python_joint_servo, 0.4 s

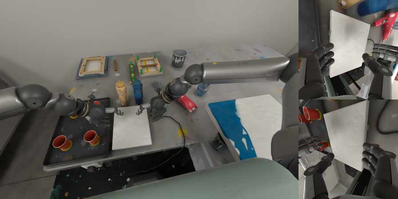R joints 95 52 -110 122 -40 5 -108, 451 -65 120, 4 59 -80, -4 -80 -59, 74, tips 0 -47 145, 23 45 147, 0 45 147, -23 45 147. L joints 93 59 -105 125 -45 0 -114, 465 105 126, 15 -55 -82, -1 -83 55, 74, tips 0 47 145, 23 -45 147, 0 -45 146, -23 -45 147. Torso joints 664. Base. Camera 130 -15 645, 62 -12 -78, -19 -98 0
right.servo_j([1.655, 0.906, -1.913, 2.130, -0.700, 0.090, -1.891])
right.gripper.move(0.074)
right.move_thumb(0.000, -0.047, 0.145)
right.move_index(0.023, 0.045, 0.147)
right.move_middle(0.000, 0.045, 0.147)
right.move_ring(-0.023, 0.045, 0.147)
left.servo_j([1.616, 1.022, -1.830, 2.185, -0.778, -0.008, -1.993])
left.gripper.move(0.074)
left.move_thumb(0.000, 0.047, 0.145)
left.move_index(0.023, -0.045, 0.147)
left.move_middle(0.000, -0.045, 0.146)
left.move_ring(-0.023, -0.045, 0.147)
torso.move(0.664)
base.move(0.000, 0.000, 0.000)

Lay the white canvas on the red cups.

right.gripper.move(0.075)
right.move_index(0.023, 0.046, 0.147)
left.servo_j([1.606, 1.019, -1.830, 2.186, -0.766, -0.012, -1.992])
left.gripper.move(0.075)
left.move_ring(-0.023, -0.046, 0.147)
